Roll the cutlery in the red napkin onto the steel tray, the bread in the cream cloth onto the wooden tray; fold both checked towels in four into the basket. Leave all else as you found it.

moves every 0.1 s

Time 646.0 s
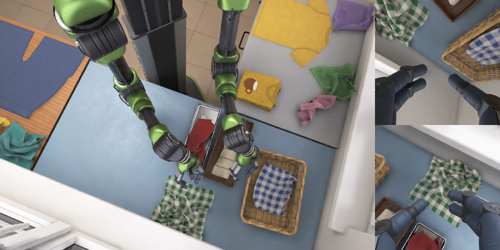C577 R507755249508577437404489475032t500475646i512524646m488524647e444742348 L561755255497576435594524523031t500525646i512476647m488476647e543737369

R537499515500493499500 L535499528500493500500 B504495475
R537499515500493500500 L535500529500493500500 B504495475
R537499515500493500500 L536499528500493500500 B504495475
R537500515500493500500 L535500528500493500500 B503495474
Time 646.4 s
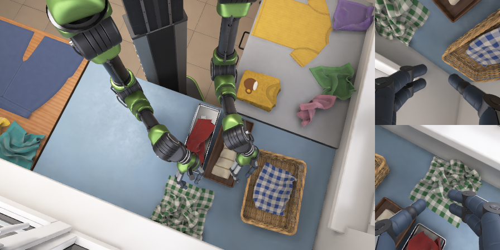C577 R507755249508577437404489475032t500475646i512524646m488524647e441742346 L561755255497576435594524523031t500525646i512476647m488476647e542739368

R537499516500493500500 L535499528500493499500 B503495474
R537499516500493500500 L535499529500493499500 B503495475
R537499516500493500500 L535499528500493499500 B503496475
R537500515500493500500 L535500528500493500500 B503496475
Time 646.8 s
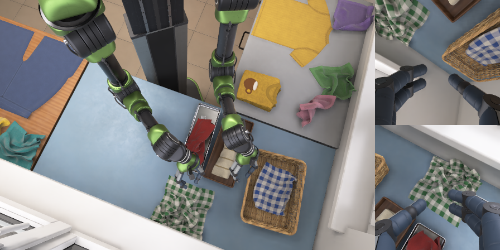C577 R507755249508577437404489475032t500475646i512524646m488524647e439742345 L561755255497576435594523523031t500525646i512476647m488476647e540740367

R537499515500493499500 L535500527500493500500 B504495475
R536499515500493499500 L534500527500493500500 B504495476
R535500514500493499500 L533499526500493500500 B503495476
R534499514500493500500 L532499526500493500500 B503496477
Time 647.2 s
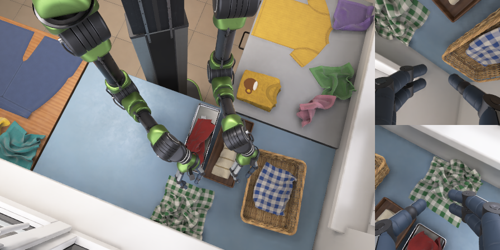C577 R507755249508577437404490475032t500475646i512524646m488524647e437742344 L561755255497576435594524523031t500525646i512476647m488476647e539741367

R534499515500493500500 L532499527500494500500 B503496477
R533499514500494500500 L531499526500494500500 B503496478
R532500513500494500500 L531499524500494500500 B503495478
R531499513500494500500 L529499523500494499500 B503496479
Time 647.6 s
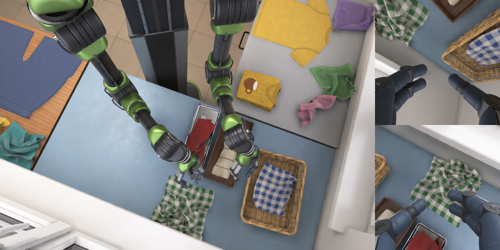C577 R508755249508577437404489475032t500475646i512524646m488524647e436741343 L561755255496576435594524523031t500525646i512476647m488476647e536742366

R530500512500494500500 L528499522500494499500 B503496479
R529499512500494499500 L527499522500494499500 B503496480
R528499512500494499500 L527500522500494500500 B503496481
R527499511500495499500 L525499521500495500500 B502497482
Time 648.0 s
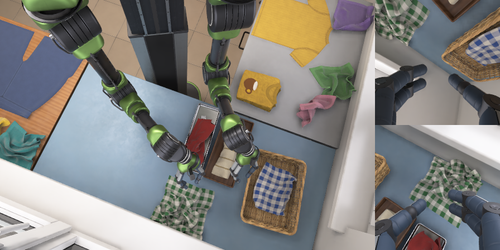C577 R508755249508577437404490475032t500475646i512524646m488524647e435741342 L561755255497576435594524523031t500525646i512476647m488476647e534742366

R526499511500495500500 L524500520500495500500 B502497483
R525499511500495500500 L523499520500495500500 B502497484
R523499510500495500500 L522499518500495500500 B502497485
R521499509500496500500 L520499517500496500500 B502497485
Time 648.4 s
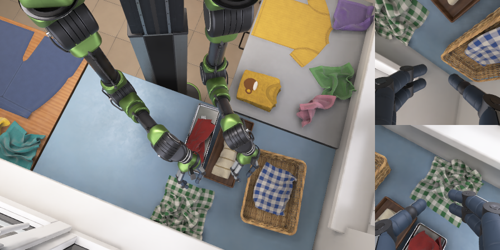C577 R508755249509577437404489474032t500475646i512524646m488524647e434740342 L562755256497576435594524524031t500525646i512476647m488476647e531742365

R519499509500496500500 L519500515500496500500 B502497486
R518500508500497500500 L517499514 B502497488
R517500507500497500500 L516499513500497499500 B501498489
R515499507500497500500 L515499513500497499500 B501498490
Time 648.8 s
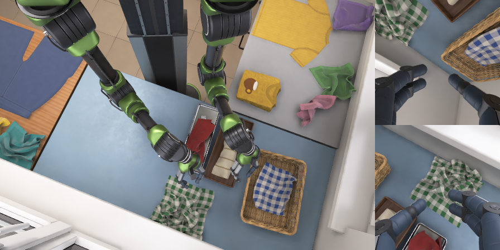C577 R508755249508577437404489474032t500475646i512524646m488524647e434739342 L562755256497576435594524523031t500525646i512476647m488476647e529742365

R514499506500497499500 L513499512500497500500 B501498491
R512499506 L512499510500497500500 B502498492
R510500505500498500500 L509499508 B501499493
R508500504500498500500 L508499507 B501499494
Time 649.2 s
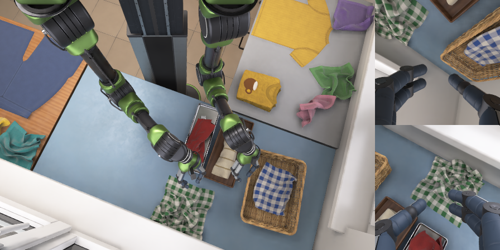C577 R509755249509577437404490474032t500475646i512524646m488524647e434739342 L562755256497576435594524524031t500525646i512476647m488476647e527742365

R507499504 L507499507500499500500 B500499495
R505499504 L505499506
R503499503 L502499504500499500500 B500500498
L501500503
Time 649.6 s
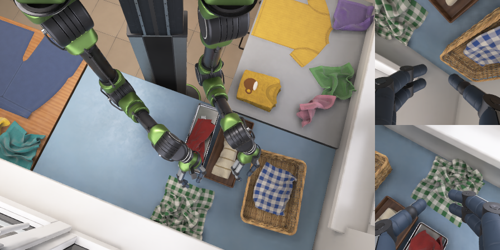C577 R509755250509577437404490474032t500475646i512524646m488524647e434739342 L562755257497576435594524524031t500525646i512476647m488476647e527742365

hold
R500499500 L500500501
hold
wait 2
R497502501500499501500 L497502500500499500500
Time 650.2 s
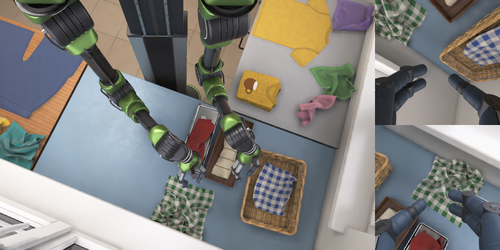C577 R509755250509577437404490474032t500475646i512524646m488524647e434739342 L563755257497576436594524524031t500525646i512476647m488476647e527742365

R495506501501497502500 L495506498501498501500
R491513502503495504500 L490513494503495503500
R488520502505492506500 L486520490504493504500
R484528503506489508500 L481527486505490506500
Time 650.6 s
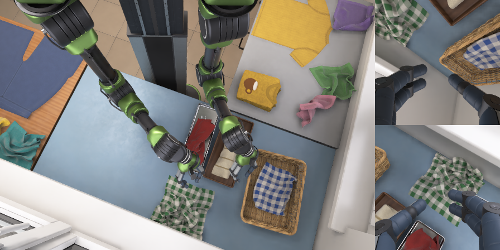C577 R507758250509579439406487469032t500475646i512524646m488524647e433739342 L561759255498578437592525529031t500525646i512476647m488476647e527742363

R481533503507487509500 L479532484506488507500
R479535503507486510500 L477535483506487507500
R479537503508485511500 L476536482507486507500
R479537503508485511500 L475537482507486508500
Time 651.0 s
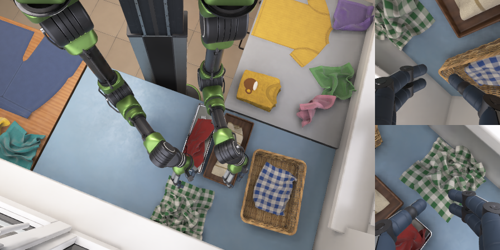C577 R502769251509584447413480455032t500475646i512524646m488524647e432739341 L554769250500582442586530542031t500525646i512476647m488476647e528742357

R479537503508485511500 L475536482507486508500
R480535503508486510500 L476536483507487508500
R481534503508486510500 L478534484508487507500
R483531502509486509500 L480531486509487507500
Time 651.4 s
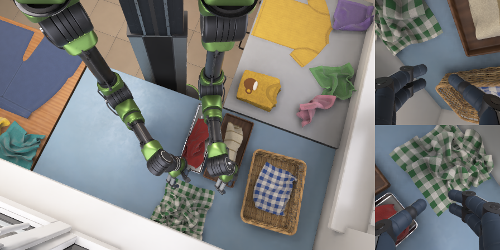C577 R496780251507589454422476442032t500475646i512524646m488524647e432738338 L547780244501585448577532555031t500525646i512476647m488476647e528741348

R485528502509486508500 L483527488510486506500
R488525501510487506500 L485525489511486506500
R490523500510487505500 L487523490512486505500
R490522500510487505500 L488521491512487505500
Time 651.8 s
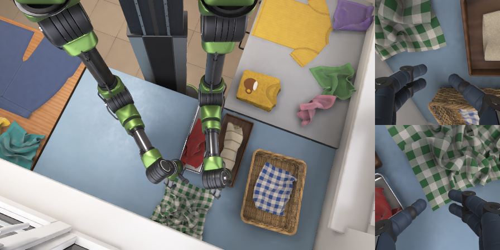C577 R491790252505594466436477427032t500475646i512524646m488524647e433737333 L542790240503591459564530571031t500525646i512476647m488476647e528739337

R491521499510487505500 L489521492512487505500
R491521500511488505500 L489520492512487505500
R491521499511488504500 L489520492513486505500
R492521499511488504500 L489520492513486504500
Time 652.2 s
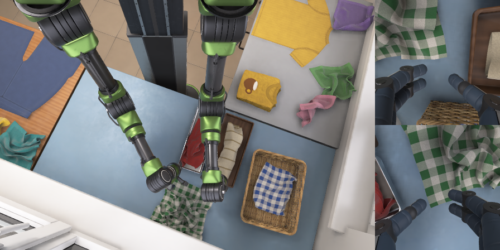C577 R489797252504597477447483417032t500475646i512524646m488524647e436734326 L538797238503596472551522583031t500525646i512476647m488476647e528736325

R492521499510488504500 L489520492513486504500
R492519499509488504500 L489519493511488504500
R492517500508489504500 L490517494510489504500
R494512501506492503500 L493512496508491503500
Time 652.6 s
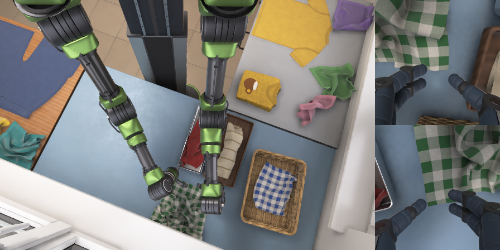C577 R486804251503599488459490409032t500475646i512524646m488524647e439729318 L535804235502599485538513592031t500525646i512476647m488476647e528729312

R496508502505494502500 L495508498506494502500
R497504502 L497504500503496502500
L498501501
hold
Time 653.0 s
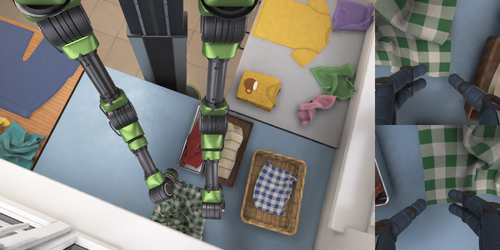C577 R485806251501600492464493407032t500475646i512524646m488524647e441727314 L534806234500600491532509594031t500525646i512476647m488476647e528726307

L500499501500500500500
hold
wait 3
R499500501 L498499501
R498500501
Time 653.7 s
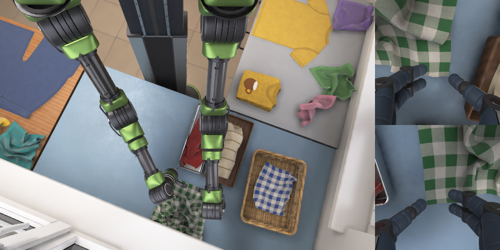C577 R485806251501600492464493407032t500475646i512524646m488524647e441727314 L534806234500600491532509594031t500525646i512476647m488476647e528726307

hold
L498499500
hold
hold
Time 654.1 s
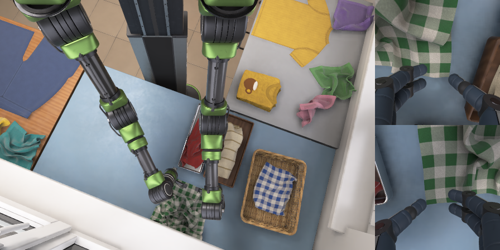C577 R485806251501600492464493407032t500475646i512524646m488524647e440727314 L533806234500600491532509594031t500525646i512476647m488476647e528726306

hold
hold
R500502501501500501500 L500502502501500500500
R500505501 L500504502502499500500
R500509501503500501500 L500509502503499500500
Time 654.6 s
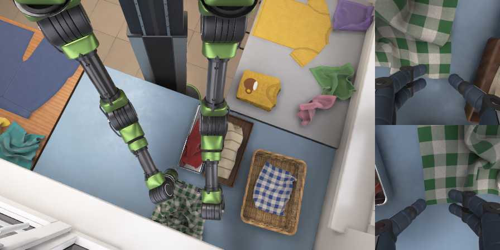C577 R485807251500600493464494407032t500475646i512524646m488524647e441726314 L534807234500600492532508594031t500525646i512476647m488476647e528725306

R500511501504500501500 L500511501504499501500
R500512501504500501500 L500512501505499501500
R500512501504500501500 L500512502505499501500
R500510502 L500510502504499500500
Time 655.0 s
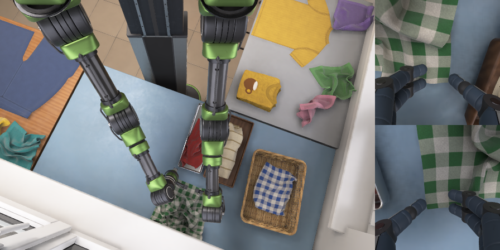C577 R485811251499600498464498407032t500475646i512524646m488524647e443723309 L534811234499600497531503595031t500525646i512476647m488476647e528721300

R500508502502500500500 L500508502503499499500
R499506502 L499505502
R499504501501500499500 L499503502
L499501502501500500500
